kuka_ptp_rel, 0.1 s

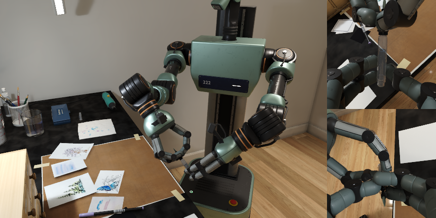R joints 69 -7 48 38 -95 63, 721 -8 142, 20 68 -71, 74 -58 -34, 0, tips 0 -9 130, 12 0 128, -12 11 132. L joints 59 -5 57 43 -90 10, 725 27 106, 28 -72 -63, -94 -8 -33, 6, tips 0 12 146, 12 -12 147, -12 -11 147. Torso joints 471. Camera 1315 173 568, -85 -33 -41, -37 93 0

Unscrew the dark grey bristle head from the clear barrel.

R: PTP_REL {A1 0.07, A2 -0.04, A3 -0.05, A4 0.09, A5 -0.23, A6 -11.46}
R: SET_index({index_x 0.0, index_y 1.2, index_z 0.6})
R: SET_middle({middle_x 0.0, middle_y 1.3, middle_z 1.3})
L: GRIP(0.0)
